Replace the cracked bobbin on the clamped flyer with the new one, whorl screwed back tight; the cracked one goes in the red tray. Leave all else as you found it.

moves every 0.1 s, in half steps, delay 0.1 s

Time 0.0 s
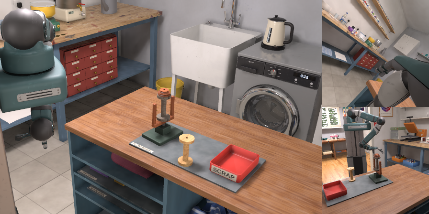C526 R393692575489588547489452587096t515488623i521606624m504606625e395595587

hold
Rm500498500
Ri498500500m500481499
Ri496500500m500456485
Ri495500500m501445462
Rm502459456
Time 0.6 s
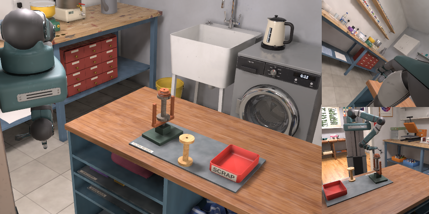C526 R393692575489588547489452587081t515488623i518606624m504562609e395595587

Ri498500500
Rm501496487
Rm501499493
Rt500501500i499499500m500500495
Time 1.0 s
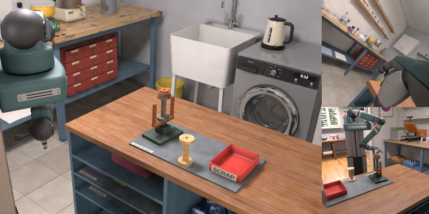C526 R393692575489588547489452587072t515488623i516605624m506544578e395595587

Rt500511501i499489501
Rt500514501
Rt500512501i500489501
Rt500509501i501491501m500500499
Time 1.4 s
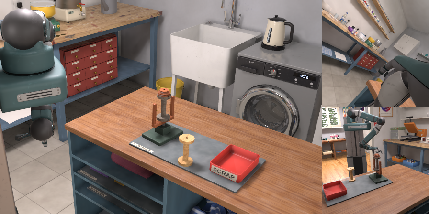C526 R393692575489588547489452587053t515501624i515594625m506544574e395595587

Rt500505500i501495500m501500500
Rt500510500i500491500m500500499
Rt500499500i500501500m500500501
R500500509t500498500i500501500
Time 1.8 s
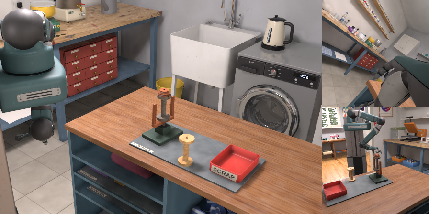C526 R393692575489588547489452587041t515509625i515585626m506544574e395595587

R500502525499502502500i500503500
R500502550496504503500
R502498572495506502500
R509492589494510503500m500500499
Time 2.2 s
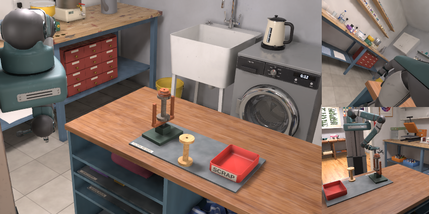C526 R393692585490589545492454588046t515505625i515588626m506544575e396588589

R519486601494514503500
R531478603491516504500
R544470596491518504500
R555462588491520504500
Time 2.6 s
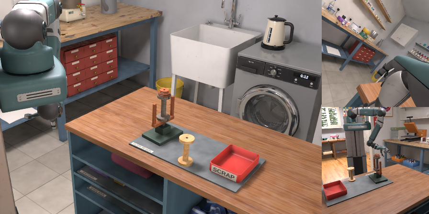C526 R398688606492591541503459591046t515505625i515588626m506544574e404570591

R564456580491520504500
R574450569493522505500
R581448560493524505500
R587448549493524505500
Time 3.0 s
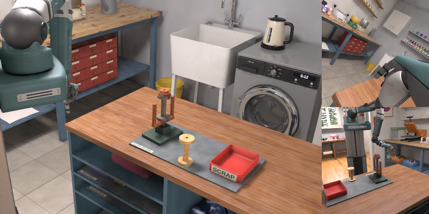C526 R413678621494593536520465592046t515505625i515588626m506544574e416552589

R592446540493524505500
R596446529493524505500
R598446521493524505500
R600448513493524505500
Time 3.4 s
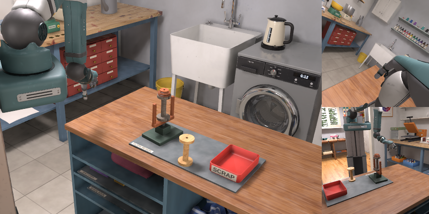C526 R433667628496595532537472588046t515505625i515588626m506544574e427537582

R602448505494526506500
R604450497494526506500
R603452490494526506500
R603454482494526506500
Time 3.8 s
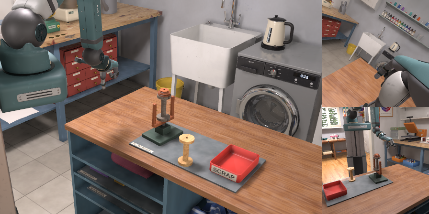C526 R454656628497596528555478581046t515505625i515588626m506544574e437526572

R604456476494526508500
R603460469492526507500
R602464462494526508500
R603468456494526508500
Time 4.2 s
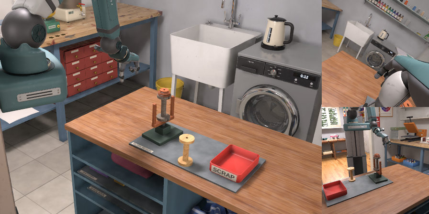C526 R475648622496597525571486569046t515505625i515588626m506544574e444518562

R602472450494526508500
R598480444494528508500
R597488438495528509500
R587498440495526509500
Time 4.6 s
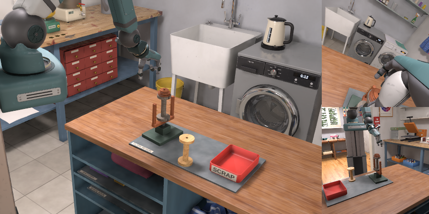C526 R496643611494597522584493554046t515505625i515588626m506544574e452515553

R573508444495522509500
R553512456496516507500
R537510470495510504500
R522506480497506501500
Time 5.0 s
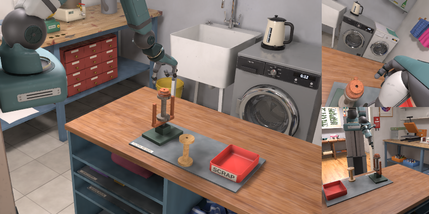C526 R508645602491598520590500543046t515505625i515588626m506544574e457516549

R509502491500502500500
hold
hold
R500504504504504502500
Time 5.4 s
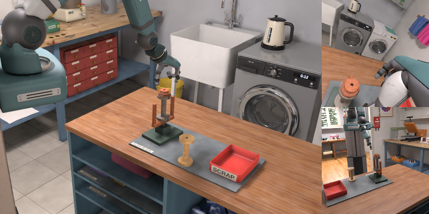C526 R509645601491598520591500542046t515505625i515588626m506544574e458517548

R498510512509510505500
R496518520515516506500
R495524527521520507500
R493526530524522506500
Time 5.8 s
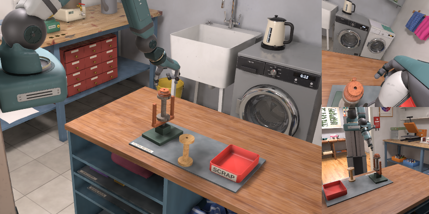C526 R508649605490595531595500532046t515505625i515588626m506544574e459520551

R494526528526520507500
R493532521524520506500
R495538513522518505500
R497538505520516504500
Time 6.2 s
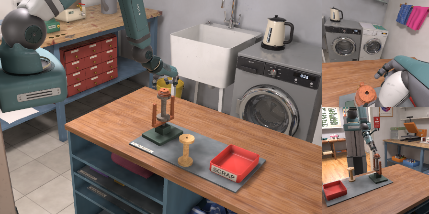C526 R507655611491587548598500518046t515505625i515588626m506544574e462528556

R499536502517512502500
R498530499513508500500
R499524497509506500500
R499512497504504500500
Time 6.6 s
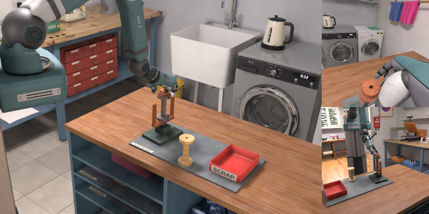C526 R507662611494582557599500511046t515505625i515588626m506544574e465536559

R499504497502502501500
R501500498
hold
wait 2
Rt500504500i500496500
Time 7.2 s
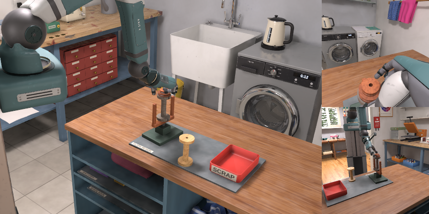C526 R507662611494581558600500510045t515505625i515587626m506544574e465536559

hold
Ri500496500
Rt500503500i500496500
Rt500503500i500496500
Rt500503500i500496500
Rt500503500i500496500
Rt500503500i500495500
Rt500503500i500495500
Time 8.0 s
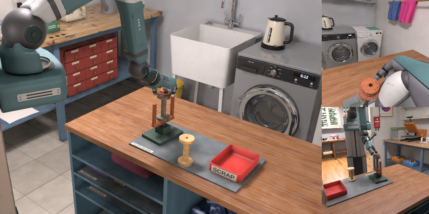C526 R507662611494581558600500510033t515513625i515578626m506544574e465536559

Rt500504500i500498500
Rt500504500i500500499
Rt500500499i500498500
Rt501509499i501488498m500500499
R500500500t501519497i502478496m500500497
Rt502526495i503472493
Ri503474493m500500497
R499498502496496500500t502527494i503473493m500500497
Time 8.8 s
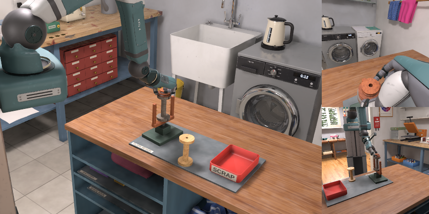C526 R507662611494581558600500510029t516516624i515575625m506544571e465536559

R499498502488490498500m500500497
R500498504480484496500m500500497
R500496504475478496500
R499496506473474495500t499527494m500500497
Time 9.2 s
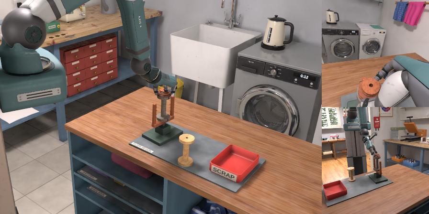C526 R507662611491588546598500520029t518516625i514575625m506544567e464534559

R498496508474472493500
R497496510474470493500t496528493m500500497
R495498509475470491500
R495498509478470490500
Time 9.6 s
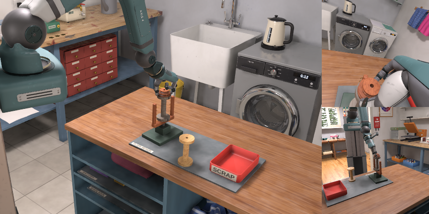C526 R507662611489596526592499540029t519515625i514574625m506544564e463532558

R494498508478470490500t495527494m500501499
R494498508479468489500
R494498506480468487500
R494500506482468488500
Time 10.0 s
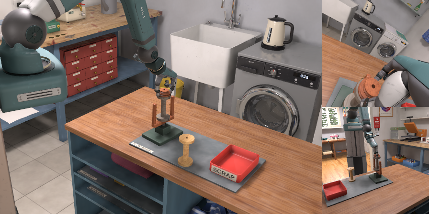C526 R507662612494599509580500560029t516516624i515575625m506545563e462531559

R494500503483468486500
R495500502483468484500
R495500502486468483500
R495500502488472484500
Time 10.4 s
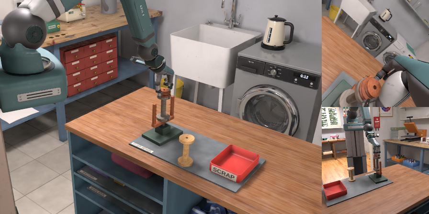C526 R507662612505600497564499577029t513516624i515575625m506545563e461531560

R496500500491478488500
R498500499493486492500
R498500499
R498500499498498499500
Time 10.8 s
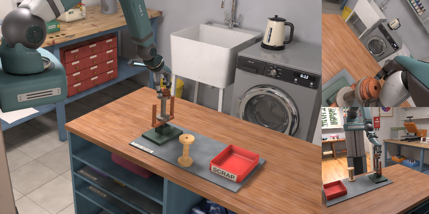C526 R506662612512599493555500584029t513516624i515575625m506545563e460531560

Rt503526494
hold
Rt502513498i502486497
Rt499500500i500499500
Rt500498500i500502500
Rt500496500i500504500
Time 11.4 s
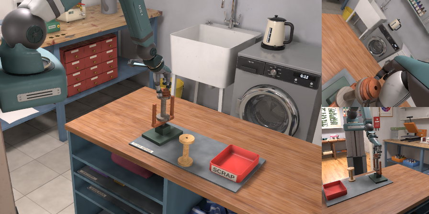C526 R506662612512599493554500584032t512515624i515578626m506545563e460531561

Rt501490500i500509500m500499503
Rt502491500i500510500m500500506
Rt502495500i500506500m500500506
Ri500501500m500500506
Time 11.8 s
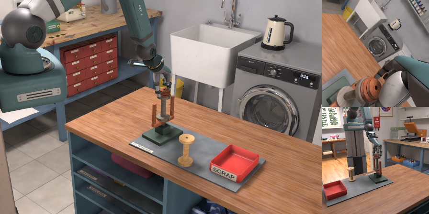C526 R506662612512599493554500584045t514506624i515587626m506544568e460531560

Rt501501500m500499505
Rm500499504
R497498496
R492498489
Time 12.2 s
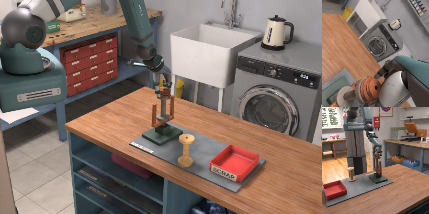C526 R506662612512599493554500584043t515507624i515587626m506543573e460531560

R480498487500498500500m500500501
R461500493500496500500
R450500491500494500500
R450500482i501495500
